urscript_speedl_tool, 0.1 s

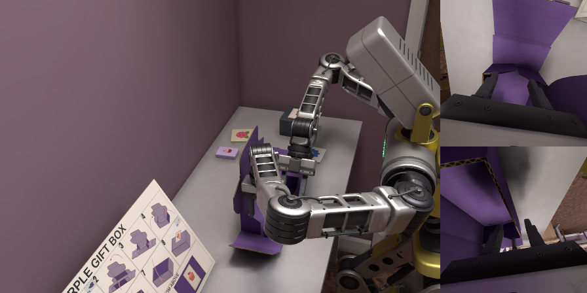R 151 881 1037, -23 81 -54, 94 3 -35, 45. L 64 880 963, 2 100 -1, -93 2 36, 63. Base. Camera 960, -4 55 83, 100 7 0

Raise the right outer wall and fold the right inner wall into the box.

speedl(in_tool([0.061, -0.044, -0.203, 0.15, 0.31, -0.83]), a=5) # right
rq_move(150) # right
speedl(in_tool([0.000, 0.000, 0.000, 0.00, 0.00, 0.00]), a=5) # left
rq_move(107) # left
set_base([0.000, 0.000, 0.00])
